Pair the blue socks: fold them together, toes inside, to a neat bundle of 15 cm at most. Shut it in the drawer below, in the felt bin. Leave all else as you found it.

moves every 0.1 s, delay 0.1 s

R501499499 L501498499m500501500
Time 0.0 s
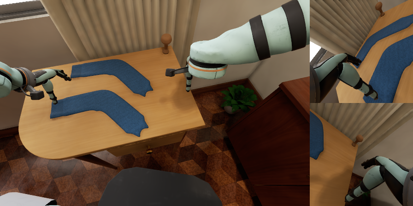C560 R525597331500600500513500599081t513490603i518589604m503590605e580509289 L414602323500600500487500401081t513510603i518411604m503410605e364545242

R501497499t500506501i500494501m500494500 L505498502500503500500t500494501i500506501m500506500
R501495499t500511501i500489501m500488500 L513498506500507500500t500489501i500511501m500512500
Rt500511501i500488501m500488500 L522497512500512500500t500489501i500512501m500512500
R501498499t500512500i500489500m500488500 L527497516500515500500t500488500i500511500m500512500e508488533
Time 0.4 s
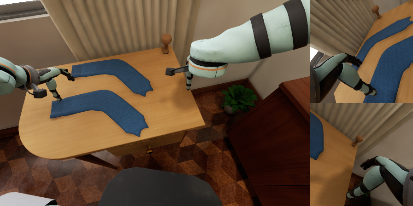C560 R525596332500600500513500599071t513497605i518580606m503581605e580509288 L418602325500600500479500402071t513503605i518420606m503419605e365542246

Rt500511500i500489500m500488500 L528496518501516500500t500489500i500511500m500512500
Rt500511500i500490500m500489500 L530495519501518499500t500489500i500510500m500510500
Rt500510500i500495500m500496500 L531495518500519499500t500490500i500505500m500504500
Rt500501500i500499500m500498500 L531495517500518500500t500499500i500501500m500502500
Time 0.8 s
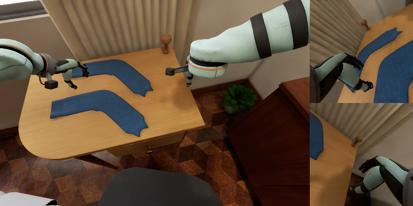C560 R525596331500600500513500599045t513510605i518568606m503568605e579509288 L430601333500600500455500411045t513490605i518432606m503432605e367546258

Rt500502500i500497500m500498500 L531494517501518500500t500498500i500503500m500502500
Rt501514498i500488498m500493499 L532494518501518500500t501486498i500512498m500507499
Rt500501500i500499500m500499500 L532494518500518499500t500499500i500501500m500501500
L531494518500518499500
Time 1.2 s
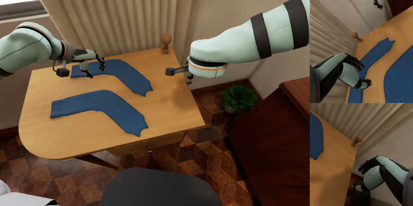C560 R525596331500600500513500599029t513520604i518560605m503563605e579509288 L445599343500600499430499429029t513481604i518440605m504437605e376560275

L530494518501518500500
Ri500502500m500501500 L531494518501517500500i500498500
L531494518501517500500
L531494518501518500500
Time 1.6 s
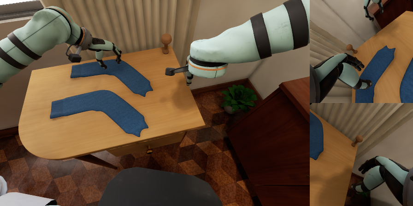C560 R525596331500600500513500599039t513513605i518565606m503566605e579509288 L457597350500600499415500448040t513487605i518435606m503434605e385564286

L531494518501518500500
L530494518501517500500
L529494517501516500500
L529494516501516500500
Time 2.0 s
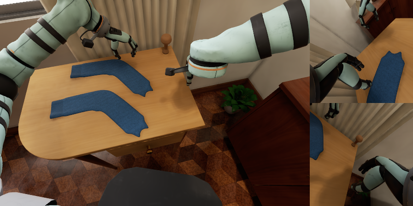C560 R525596331500600500513500599040t513513605i518565605m503566605e579509288 L470596359500600500404500473040t513487605i518435605m503434605e400566298

L524495513500513500500
L516496509500509500500
L509497504501505500500
hold
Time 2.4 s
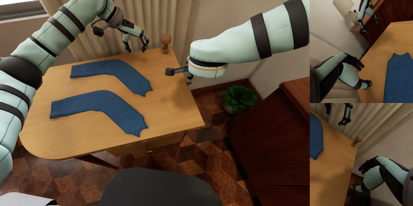C560 R525596331500600500513500599040t513513605i518565605m503566605e579509288 L478594364500600499400500491040t513487605i518435605m503434605e413565306

L500498499
hold
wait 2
R501498499
R501497498 L501497497
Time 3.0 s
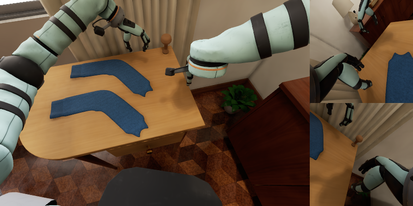C560 R525596331500600500513500599040t513513605i518565605m503566605e579509288 L479594365500600500400500491040t513487605i518435605m503434605e415564307

hold
hold
hold
B500501500
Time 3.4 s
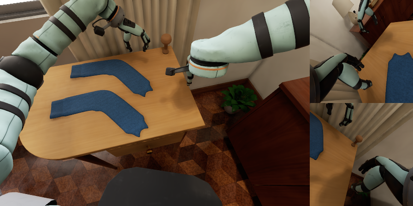C560 R525596331500600500513500599040t513513605i518565605m503566605e579508288 L479594364500600500400500491040t513487605i518435605m503434605e414564307

B498508503
B495521507
B491534510
B488544514
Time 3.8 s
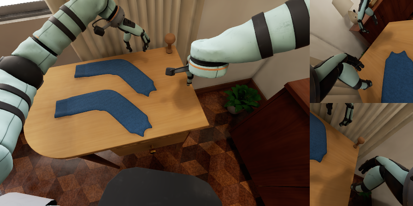C560 R524596331499600500513500599040t513513605i518565605m503566605e579508287 L478594364499600500400499491040t513487605i518435605m503434605e414564307

B486552517
B485557519
B485558519
B486556518
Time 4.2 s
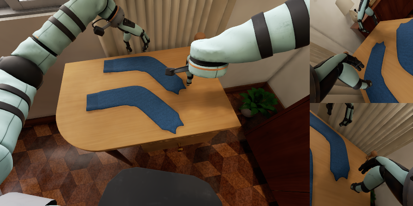C560 R525596331500600500513500599040t513513605i518565605m503566605e584508287 L479594364500600500400500491040t513487605i518435605m503434605e418564307

B487549516
B489540513
B493528509
B497515504
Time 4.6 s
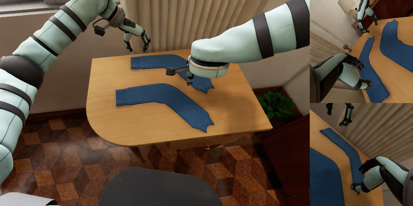C560 R526596331501600500513500599040t513513605i518565605m503566605e584508287 L480594364500600500400500491040t513487605i518435605m503434605e418564307

hold
hold
hold
hold
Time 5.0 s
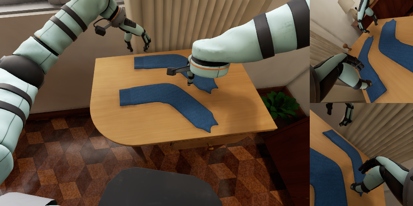C560 R525596331500600500513500599040t513513605i518565605m503566605e579508287 L479594364500600500400500491040t513487605i518435605m503434605e414564307

hold
hold
hold
hold
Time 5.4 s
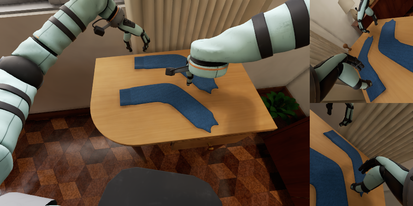C560 R525596331500600500513500599040t513513605i518565605m503566605e580508288 L479594364500600500400500491040t513487605i518435605m503434605e415564307

hold
R499499497499501501500
R496501495497503504500
R493504492494505508500e502506502
